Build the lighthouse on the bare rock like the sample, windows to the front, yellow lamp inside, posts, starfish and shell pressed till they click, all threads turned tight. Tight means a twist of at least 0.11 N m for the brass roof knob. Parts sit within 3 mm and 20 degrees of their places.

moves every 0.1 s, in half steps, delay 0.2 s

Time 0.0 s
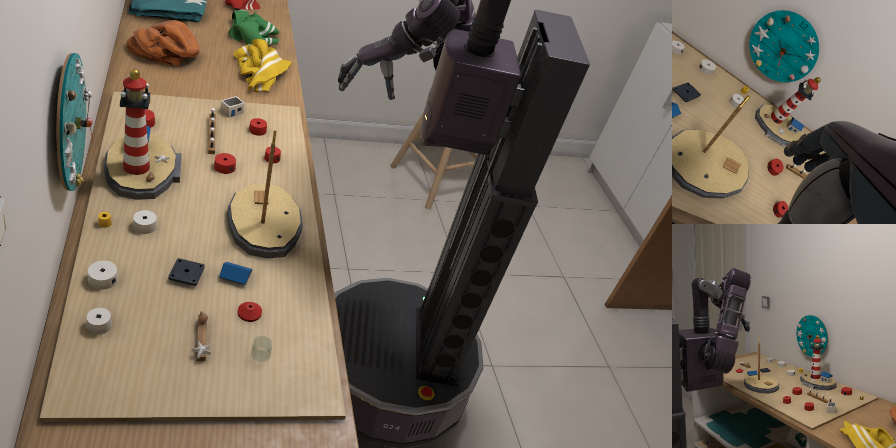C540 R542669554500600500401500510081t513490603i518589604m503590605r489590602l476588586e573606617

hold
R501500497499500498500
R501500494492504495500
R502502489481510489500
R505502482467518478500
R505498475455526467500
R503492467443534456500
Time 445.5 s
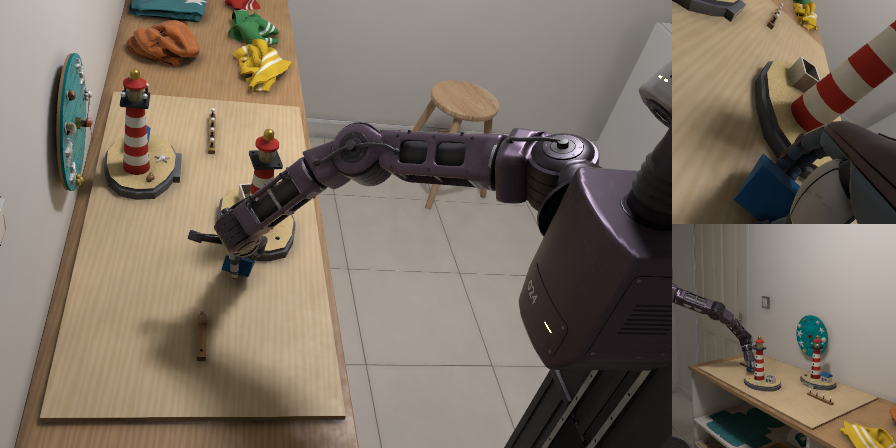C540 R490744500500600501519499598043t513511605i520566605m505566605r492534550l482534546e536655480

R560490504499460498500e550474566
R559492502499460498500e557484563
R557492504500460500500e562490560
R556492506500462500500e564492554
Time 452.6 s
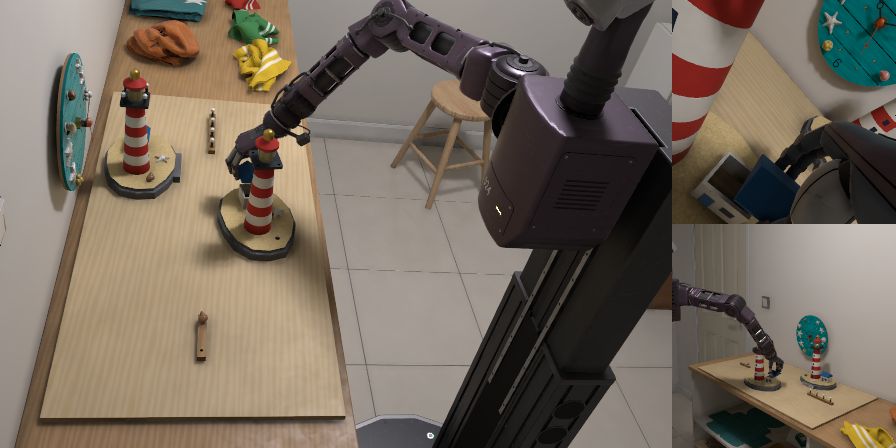C540 R488733559500600500405500470043t512511604i520566605m505566605r491535550l482534545e551637564

hold
R505498497
hold
hold
hold
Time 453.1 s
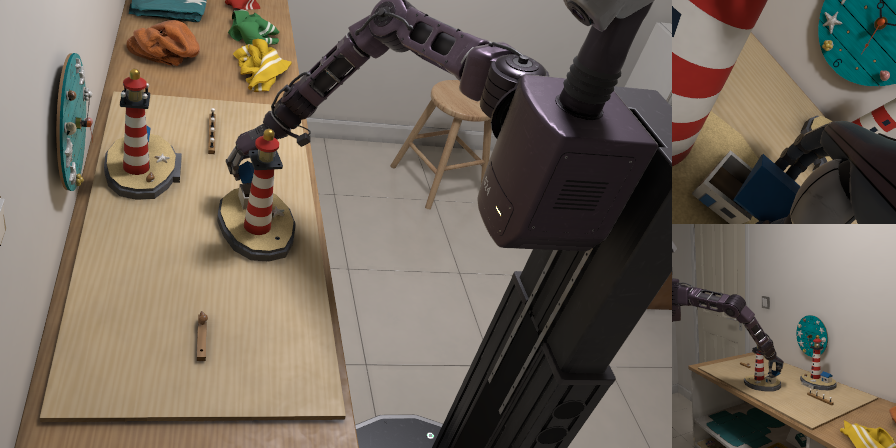C540 R488733558500600500405500470043t512511604i520566605m505566605r491535550l482534545e551637565

R503502491
R505504482
R507508474
R507510467499498498500
R506512472
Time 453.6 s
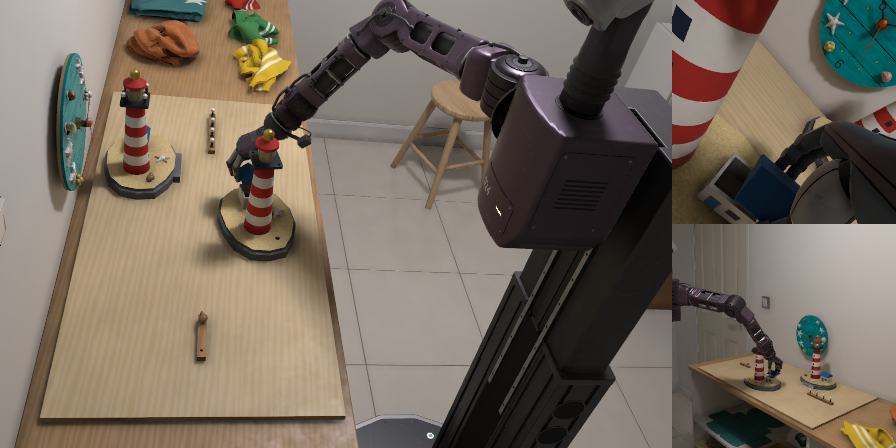C540 R489734557500600500405500470043t512511604i520566605m505566605r491535550l482534545e552638565

R504512481
R502510489
R503508493
hold
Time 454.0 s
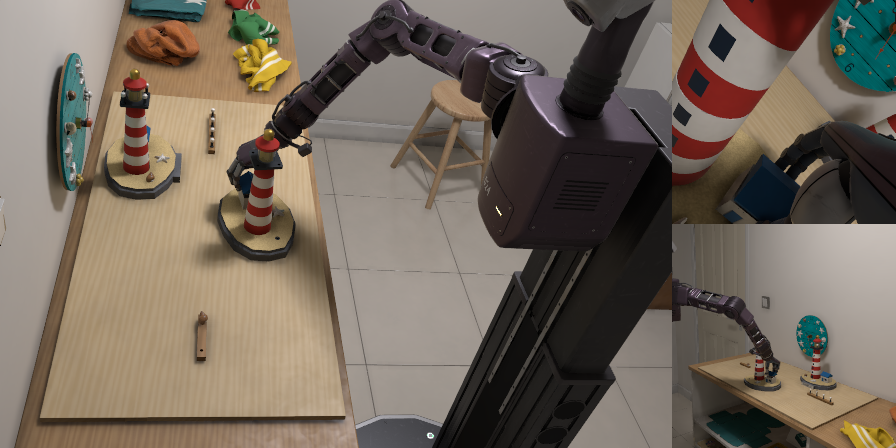C540 R490737552501600499405500469043t512511604i520566605m505566605r491535550l482534545e552640564

hold
hold
R502500499t501503500i500498500m500498500
Rt501500500i500499500m500499500
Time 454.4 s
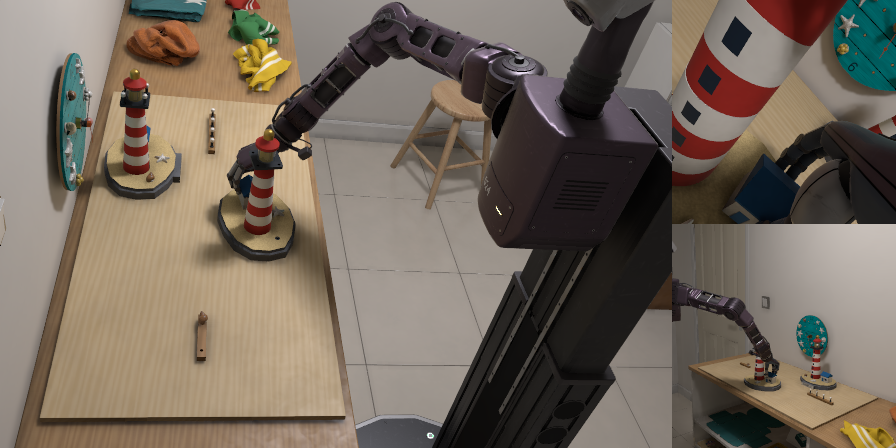C540 R490737552501600499405500469043t512511604i520566605m505566605r491535550l482534545e552641564

Rt500498500i500502500m500502500
Rt499496500i500505500m500505500
Rt499494500i500509500m500508500r500500501l500500501
Rt500495500i500506500r500500502
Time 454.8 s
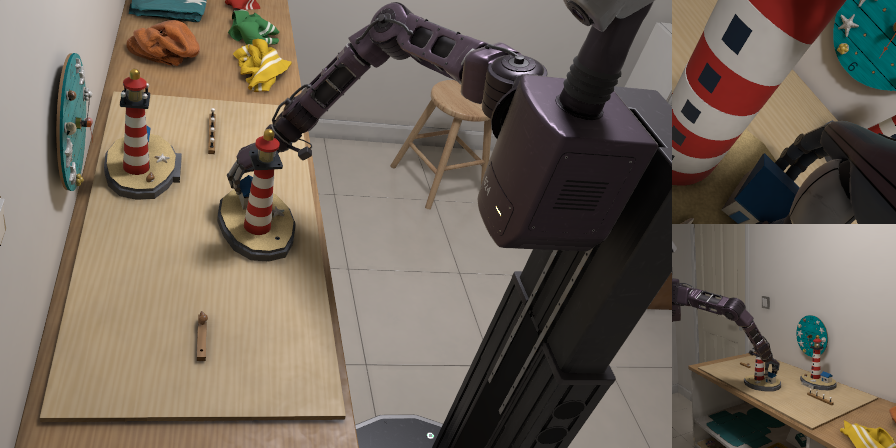C540 R490738552501600499405500469045t513509604i520566605m505566605r491535550l482534545e552641564

Rt500498500r500501503l500500502
Rm500501500r500500503l500500502
hold
Rl500500501
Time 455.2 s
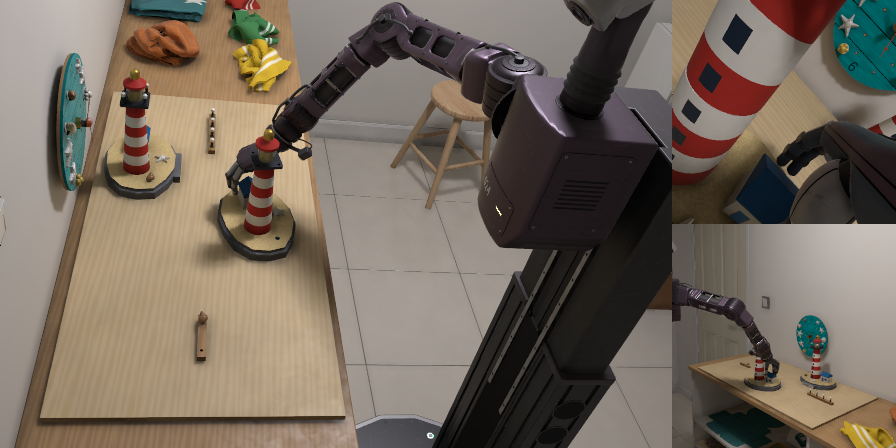C540 R490738552501600499405500469057t512504605i520574605m505574605r491535552l482534547e552641564

Rr500500501l500500501
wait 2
Rr500499501
R503498498t500505500i500495500m500495500r500499502l501499501
hold
Ri500495500m500495500
R502498499t500504500i500495500m500495500
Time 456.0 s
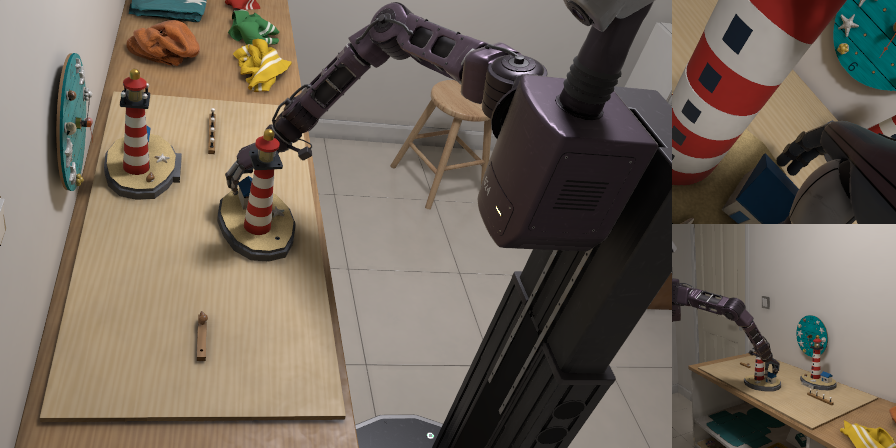C540 R490738552501600499405500469052t512507605i520571605m505572605r491534555l482533549e552641565

Rt500504500i500495500m500495500
Rt500504500i500495500m500495500
Rt500502500i500499500m500499500
Rt501506499i499498499m500498499r500500498l500500499
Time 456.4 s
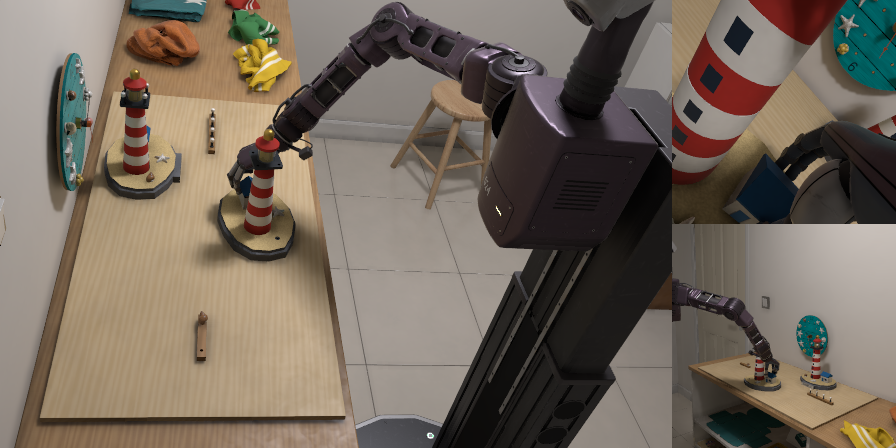C540 R490737552500600499405500469044t512510605i520567606m505567605r491534556l482533550e552641565

Rl500500498
Rt500507499i500496499m500496499r500500497
Rt500506500i500496500l501500498
Rr500500498l501501498
